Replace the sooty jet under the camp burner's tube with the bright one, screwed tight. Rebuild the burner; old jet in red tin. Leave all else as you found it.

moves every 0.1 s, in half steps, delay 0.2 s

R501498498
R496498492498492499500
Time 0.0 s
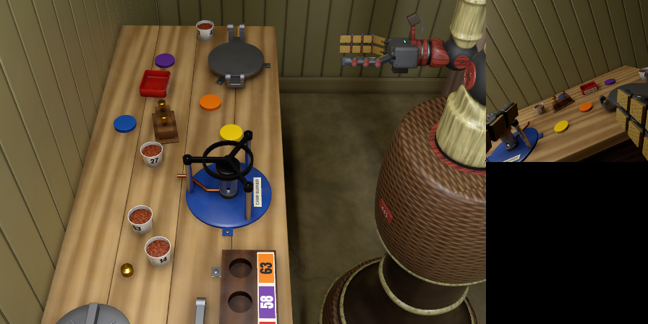C547 R560704531401508511513533594132e629594521

R488498480493480496500
R477496468490468494500
R472498458488458490500
R471498454488454487500
R469498453487452484500
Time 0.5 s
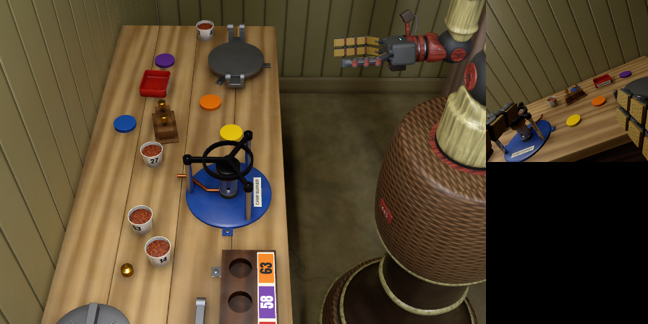C547 R555704524402513487493540592132e625592521

R470498451488452480500
R470498451491452477500
R470498451494454476500
R470498451497454476500
R470498451499456473500
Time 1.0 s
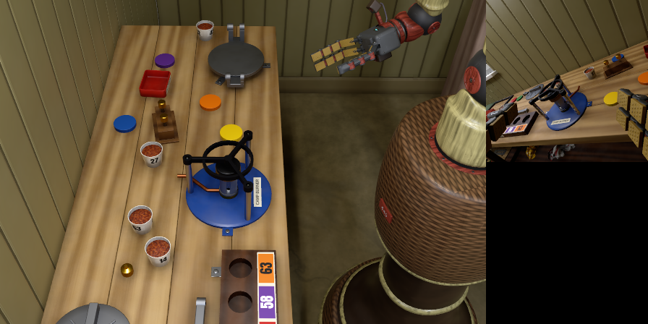C547 R547704513419527448467552579132e614586519

R470498451502456473500
R472498450506458471500
R472500450509458471500
R469498450513460472500
R469498450518462473500
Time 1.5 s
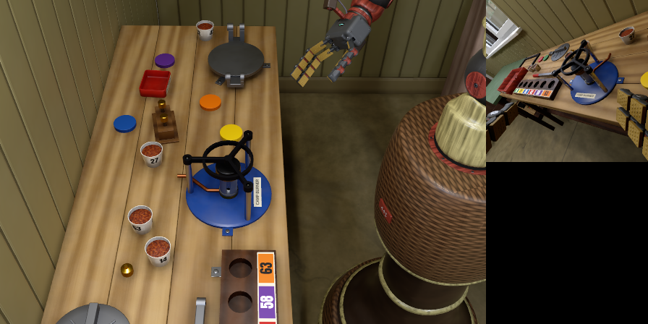C547 R539704502449544426455559567132e601582512

R469498450522462474500
R467498449525464474500
R466498447528466476500
R463498448532466480500
R464498446537468484500
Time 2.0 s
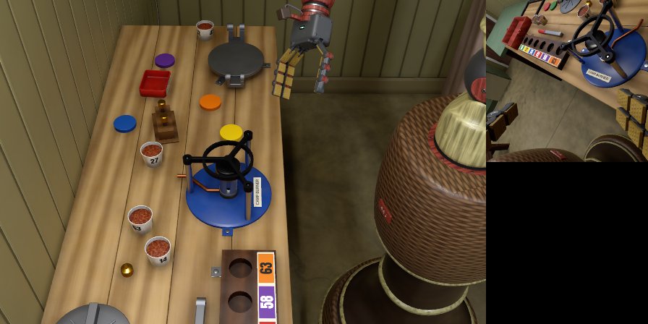C547 R528705488490568428448558562132e590578499

R462500446539470488500
R460500445542472494500
R460500445543472499500
R457498443543474505500
R454498443542474512500
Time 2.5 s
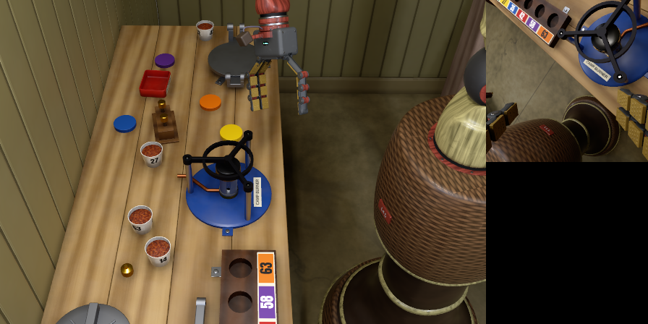C547 R517705475512589457435540565132e585575483

R453498441541476519500
R451498440538478527500
R457496445531482529500
R465496457522486524500
R479498475513490516500
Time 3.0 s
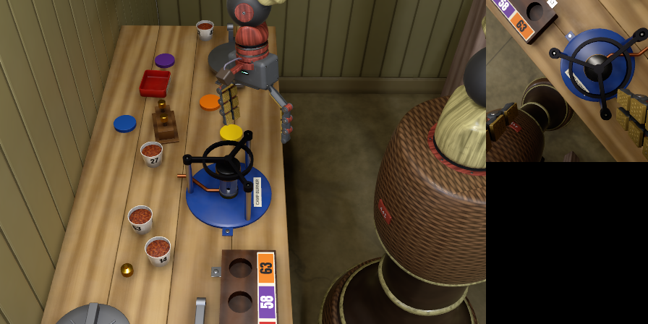C547 R504705460500599489420506559132e587572469

hold
hold
hold
hold
hold
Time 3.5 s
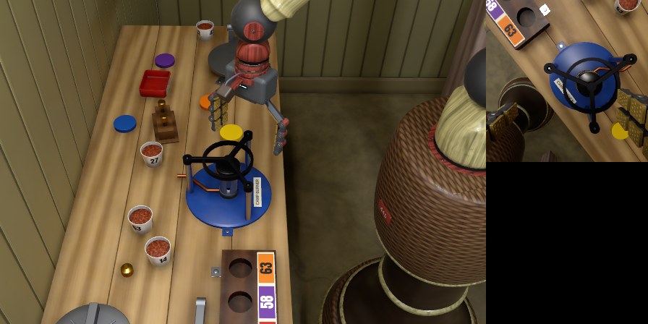C547 R502705458496600493418500557132e588572466

hold
R502496501
R503494503
hold
R504496501
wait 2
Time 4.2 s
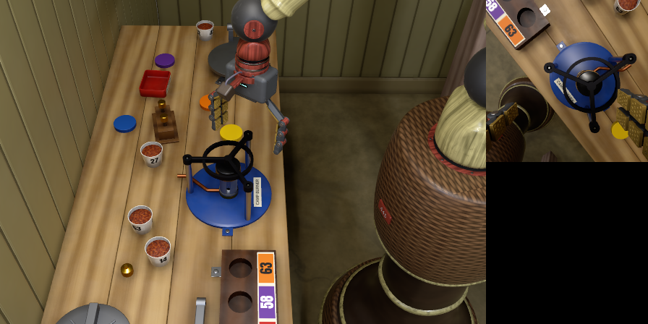C547 R503705458496600493418500557132e589572467

R482506509
R464514514
R451524521499498502500
R451526521
R466526518
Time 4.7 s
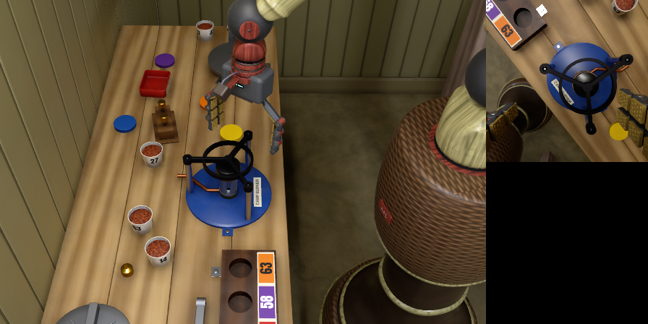C547 R497708460496600493417501556132e582574467

R481526510502498501500
R496532505
R502536501
R503540500
R500538500
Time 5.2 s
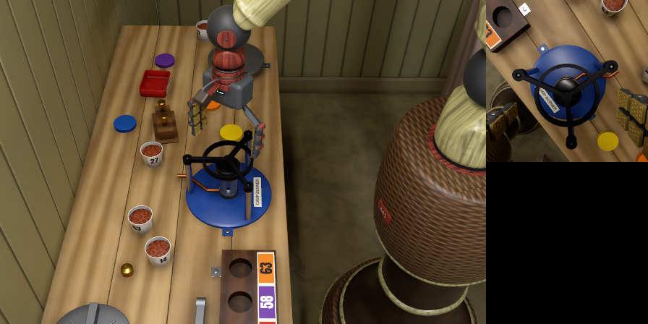C547 R491716463496600493417500555132e574579468

R502534501
R502526501
R503512500
R503502500
hold
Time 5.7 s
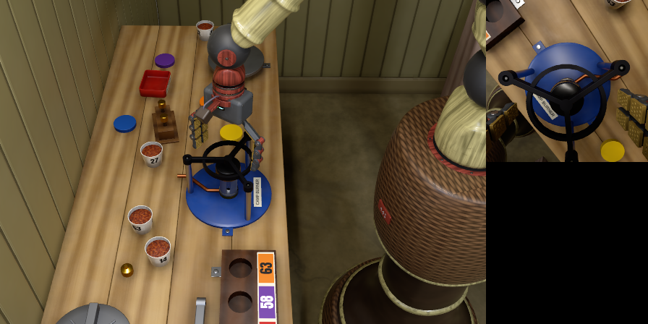C547 R491725463495600493417500555132e570582468

R503496500500502500471
hold
hold
hold
hold
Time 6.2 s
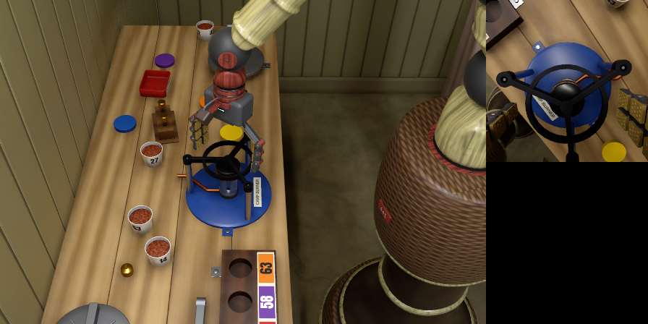C547 R491725463495600493417500556132e570582468

hold
hold
R502498501
R502496501
R502490501
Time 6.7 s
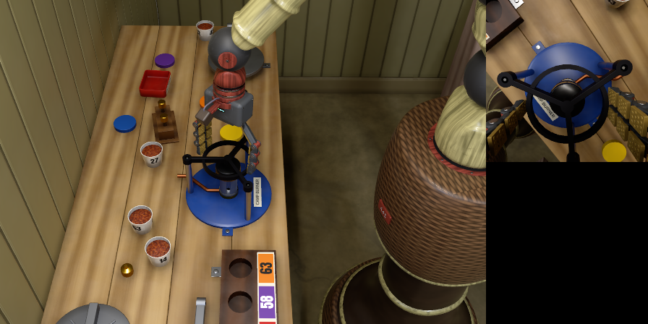C547 R491725463495600493417500556113e570582468

R502484501
R502472501
R502462501
R502450501
R503448500
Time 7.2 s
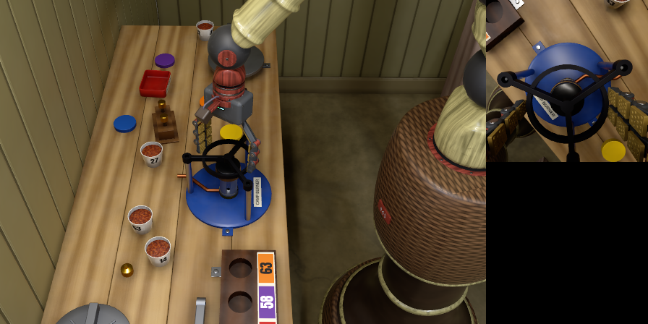C547 R491722463495600493417500556112e572581468

R503464500
R503484500
hold
hold
hold
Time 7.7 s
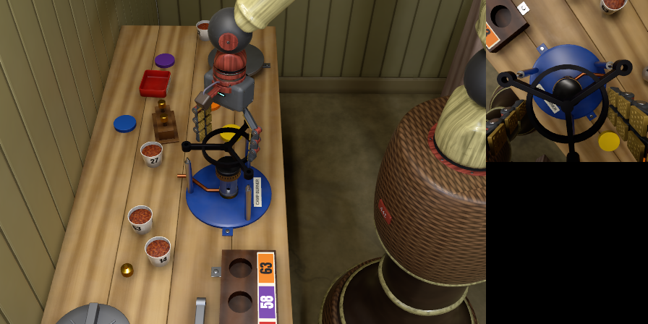C547 R491715463495600493417500556112e575578468

R494470500
R482450500
R453438500
R428450499
R401466500
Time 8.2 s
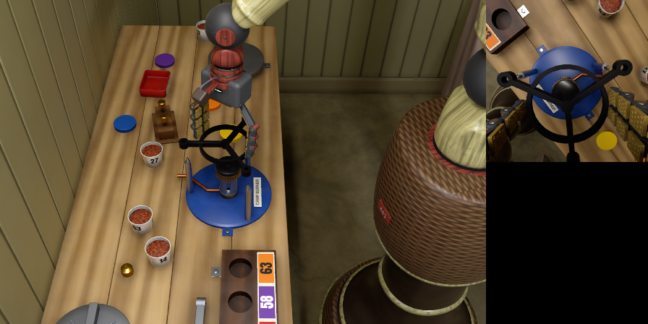C547 R489709463495600493417500556112e576577468

R391482499
R392500500
R399514501
R412540502
R429562500
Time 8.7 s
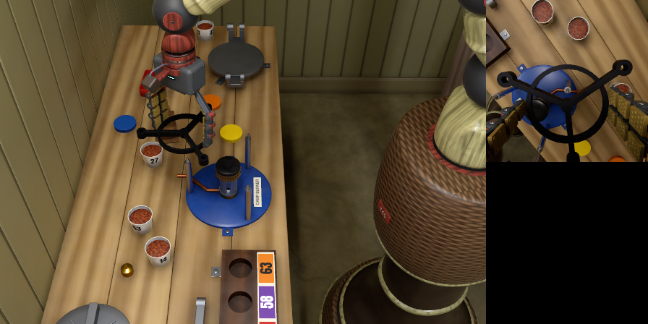C547 R463705463497600493417501556112e558588468

R448578500
R463580500
R476582501
R484584500
R490586499
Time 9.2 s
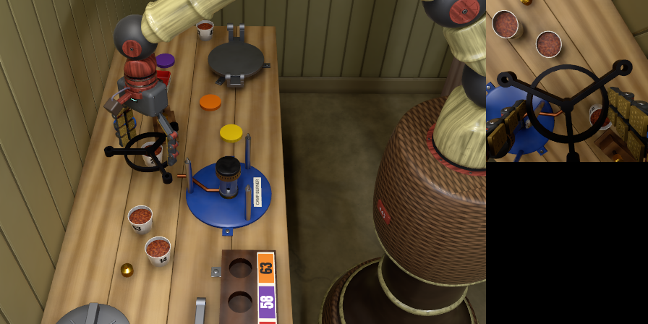C547 R447723463496600493417501556112e542604468

R494588500
R497584500500500503500
R500574500
R504554498
R504536498
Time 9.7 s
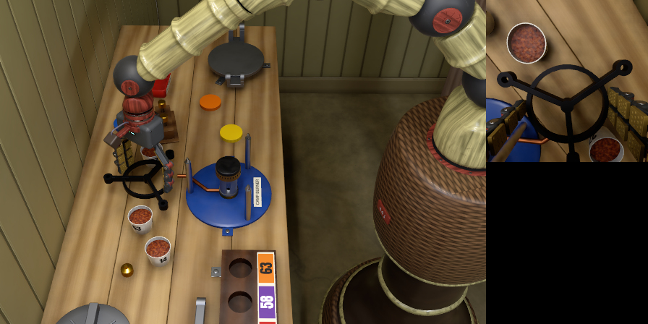C547 R444746464496600493417500556112e534617469

R503514500
hold
hold
R503502500500498500519
hold
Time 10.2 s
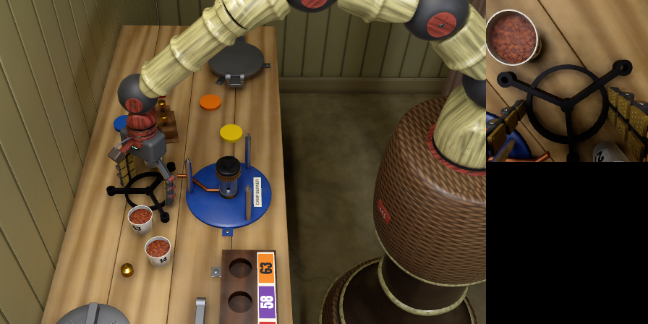C547 R444753463495600493417500556112e532620469

hold
hold
hold
hold
R506492500
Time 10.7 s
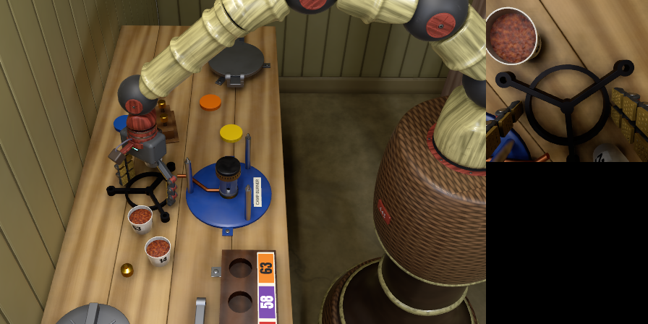C547 R444754463495600493417500555129e532620469

R503472500
R503448500500502500460
R506416500499502502460
R517398499497502503460
R533386499495506506500
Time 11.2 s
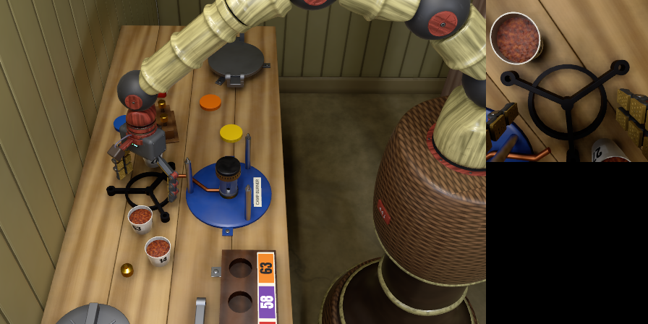C547 R444747463495600493417500556132e535615469

R552392500491510511460
R575410501486514514464
R594430501482518519500
R606458498478520520500
R611478499473520522500
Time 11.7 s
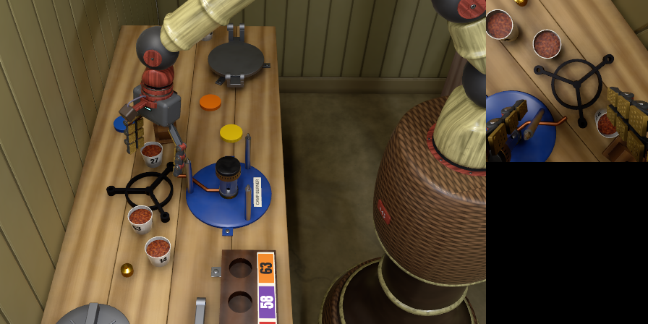C547 R456723463484598486422496562103e557591471

R611492499472520521500
R605496503473520519500
R595504502476518516500
R582514502480516514500
R552530500487510510500
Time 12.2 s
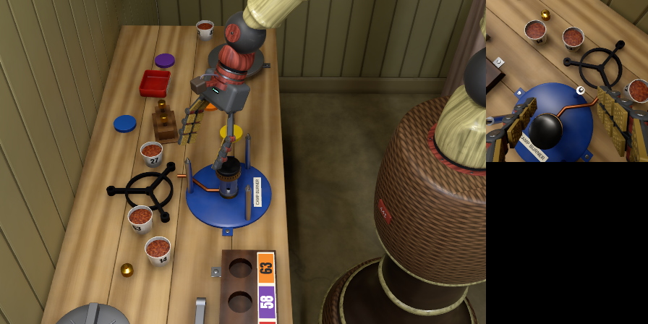C547 R483719463462588471435497576088e583581475

R524542499493504505500
R503548500
R500546500
R503528500
hold
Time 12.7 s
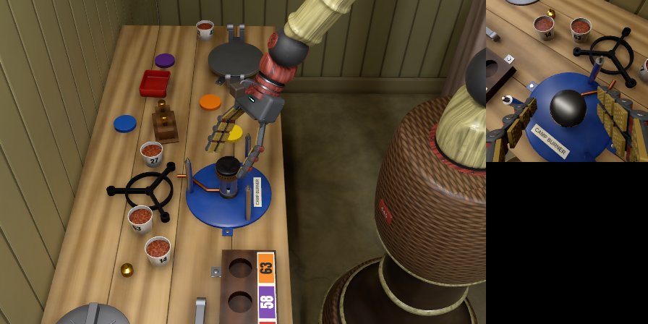C547 R492728463455583466439500580088e585588476

hold
R504496501500500500460
R502498501500500500460
R500498500500500500460
hold
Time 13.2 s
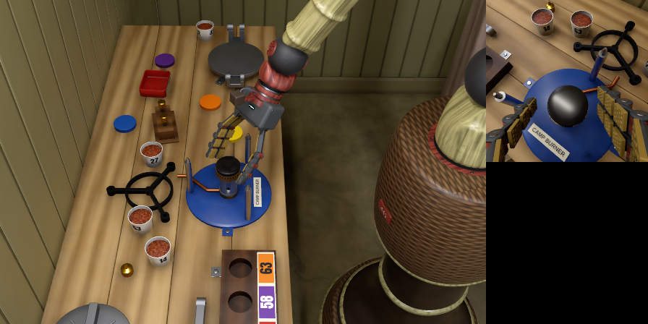C547 R493731464455583466439500580088e584589476

R503496500500500500462
hold
hold
hold
hold
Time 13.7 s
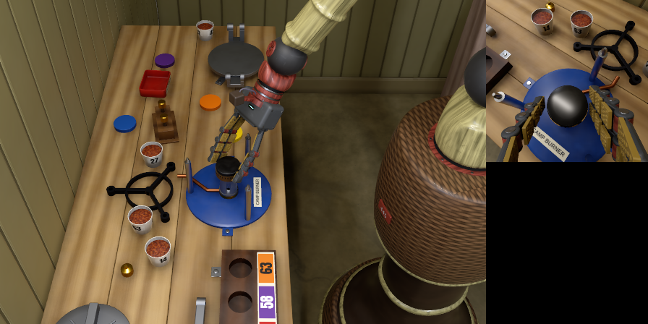C547 R492731464455583466439500580057e584589476

hold
hold
hold
R501476498
R503454500
R498436506500502500500
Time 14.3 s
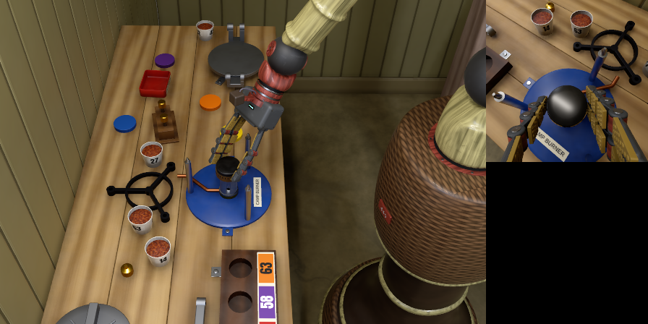C547 R493730464456583466439500580057e585588476

R497440516500506500500
R484450541501516498500
R470464569501526498500
R459478591500534497500
R454490600501538498500
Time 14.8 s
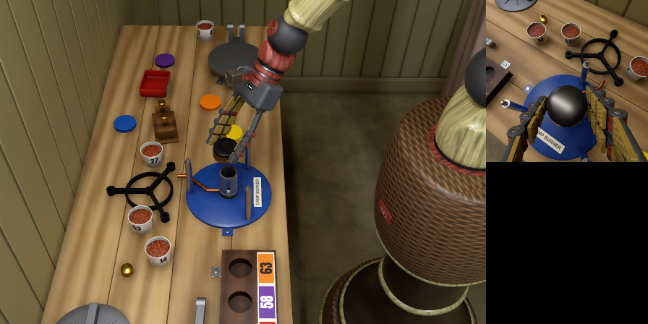C547 R488717473452584473450500587057e589581477

R455504603502540501500
R460520597502538501500
R467542582500532503500
R473560566500526503500
R481576547502520504500
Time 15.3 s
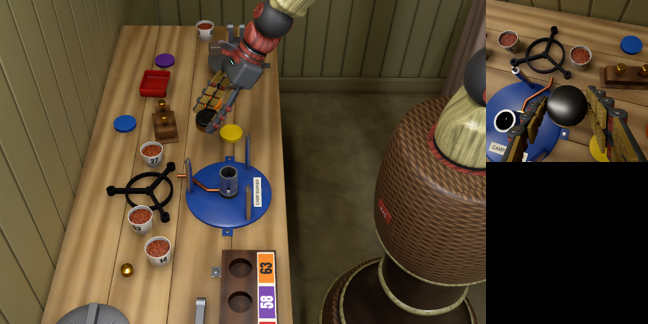C547 R479722495447584487477501597057e581584484

R488582532502514504500
R496584517502508501500
R501578508502504501500
R503562503
R504540498
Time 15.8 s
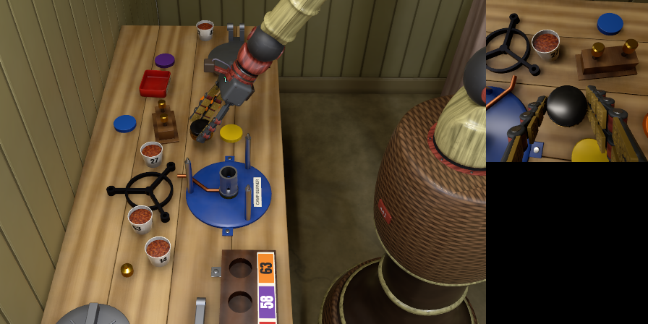C547 R475743504445583493487500599057e573602488

R504516498
hold
hold
R504504498500500500517
hold
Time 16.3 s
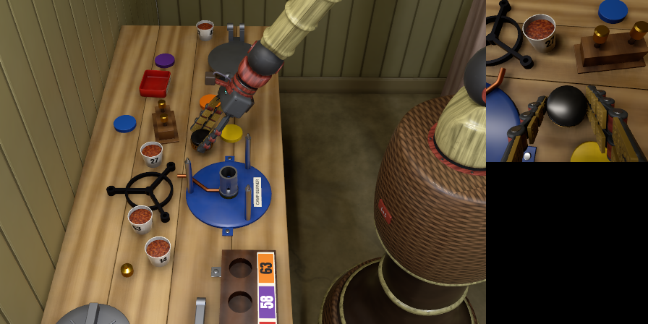C547 R475748504444583493488500599057e573607488

hold
hold
hold
hold
R503494497
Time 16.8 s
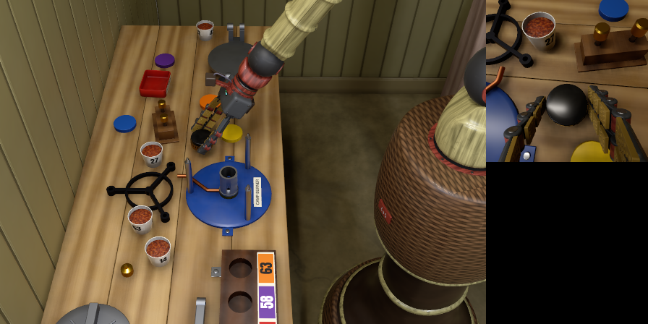C547 R475749504444583493488500599069e573608488

hold
R503492497
R503476500
R504454498
R505426494500498500497
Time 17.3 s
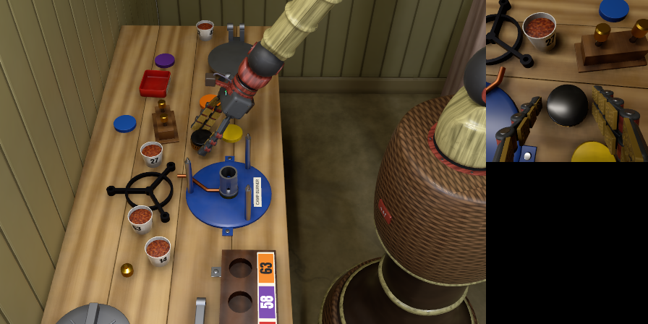C547 R475748504444583493488500599074e573606488

R509408487501494498500
R512402473501484496500
R519408459502474494500
R526428448501468493500
R529448444501464493500
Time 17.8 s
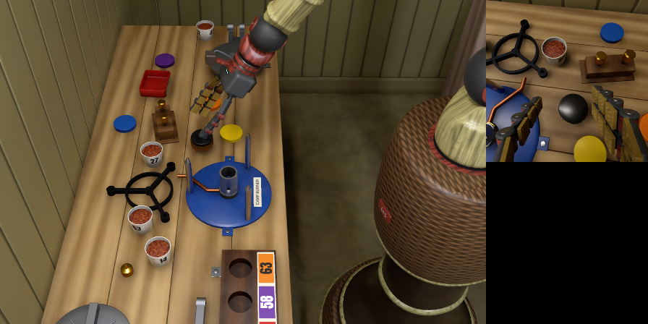C547 R477727499446584489478499598071e578588485

R529468441501462493500
R529480441501460496500
R530490439500460497500
R530496439497462497500
R529500441497462497500
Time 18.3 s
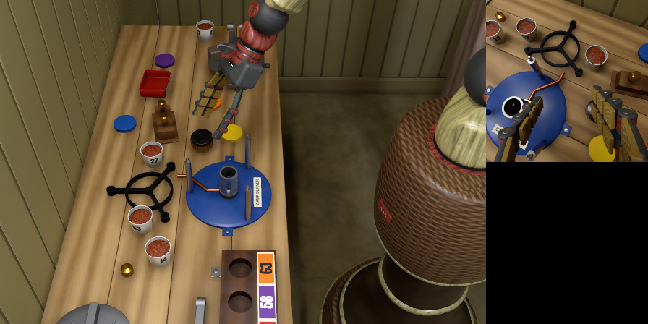C547 R484719483457586474446499584071e581581482

R529504441497462500500
R529510441496462502500
R529518441495464503500
R526532448495468503500
R522546458495472503500
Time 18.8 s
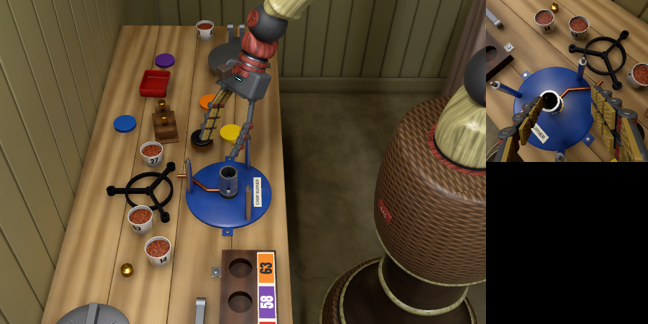C547 R490722470466585461424500565071e579583481

R514556475497482503500
R506556490
R504552498
R503540500
R503522500
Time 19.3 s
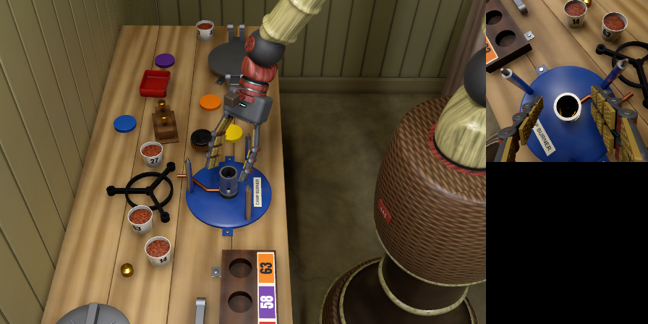C547 R492736464471584455416500554071e571591482

R503506500
hold
R503496500500500500460
hold
hold
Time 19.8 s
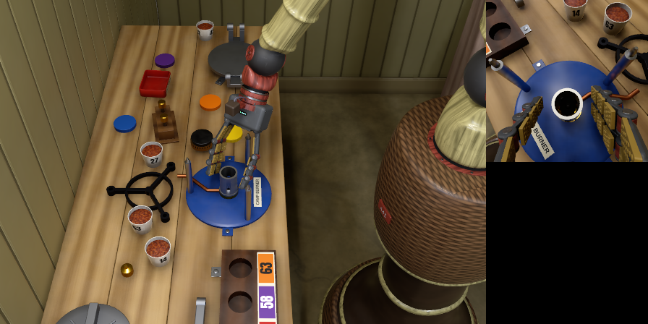C547 R493739464471584455416500554071e570593482

hold
hold
hold
hold
hold
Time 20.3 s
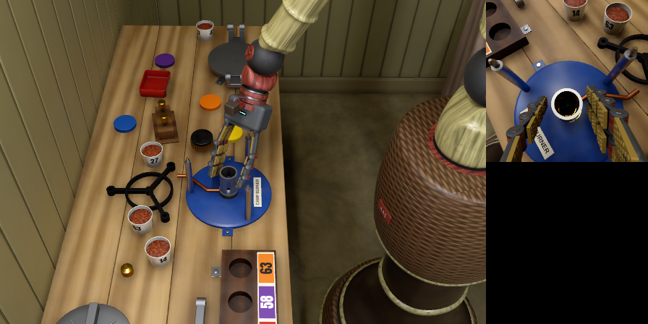C547 R492739464471584455416500554045e570593482

hold
hold
hold
hold
R503476500
R503454500
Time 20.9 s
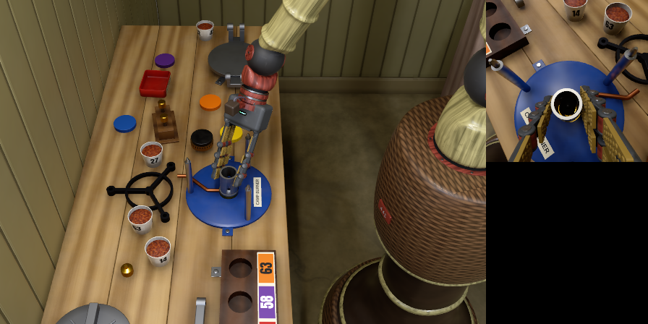C547 R492739464471584455416500554039e570593482

R503434500
R503428500
R503412503500502500500
R506400508500504500500
R513392522500510500500
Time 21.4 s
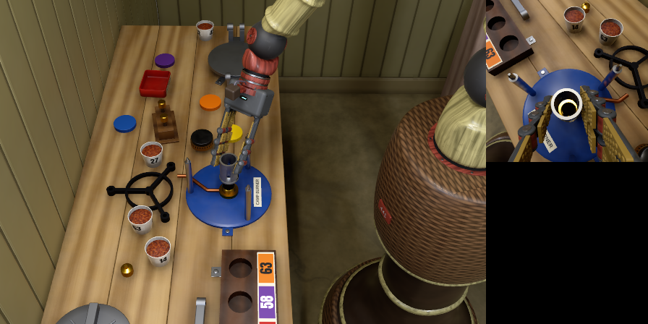C547 R493721464470584455417499555039e578584480

R521396537500516497500
R530416557501526498500
R536442572503534497500
R542470580501538498500
R541488582501538498500
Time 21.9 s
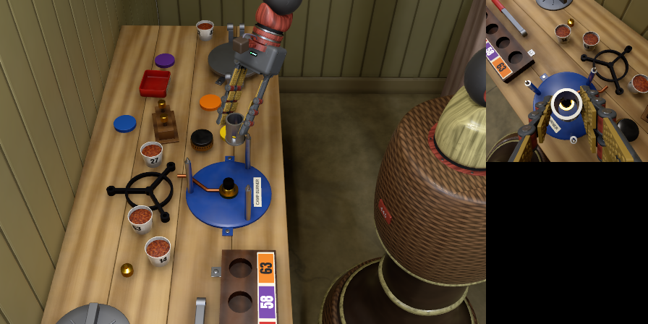C547 R498702475463585462427500569039e598573478

R537506571500534500500
R530520560500530500500
R525548545500522500500
R517572535500518500500
R513592524500512500500
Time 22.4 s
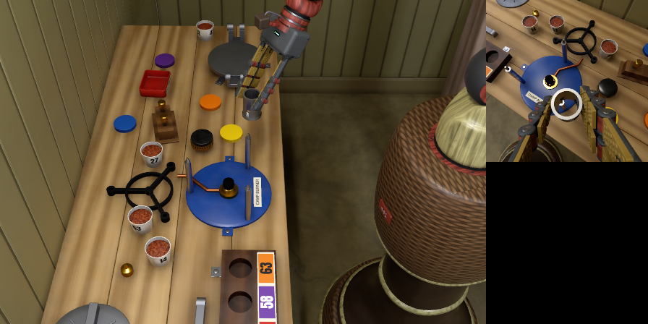C547 R507707492454584473449500586039e605572479

R510594516500508503500
R508594509
R508594506502504501500
R506590502
R504584501
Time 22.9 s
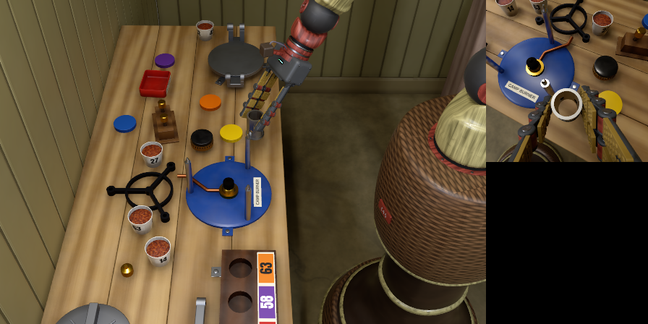C547 R509731496452584475454501589039e594584486

R503564500
R503546500
R503520500
R504506498
hold
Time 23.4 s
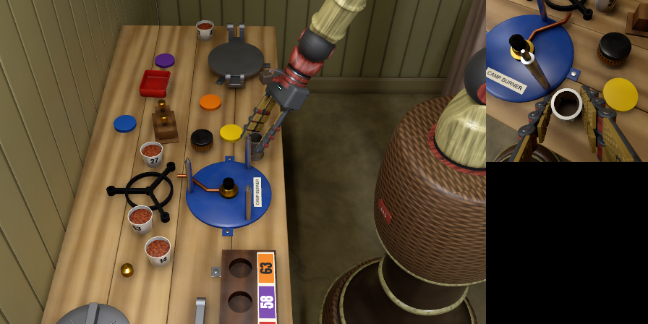C547 R509744496452584475455500589039e587594490

hold
R504502498500500500517
hold
hold
R503500497
hold
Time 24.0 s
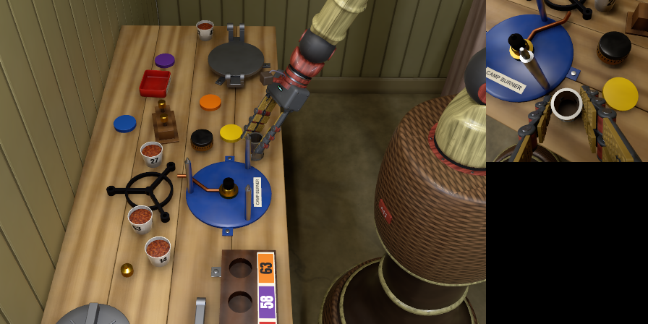C547 R509744496452584475455500589042e587594490

hold
R503484500e511496493
R503464500
R501438498500500500493
R501414496
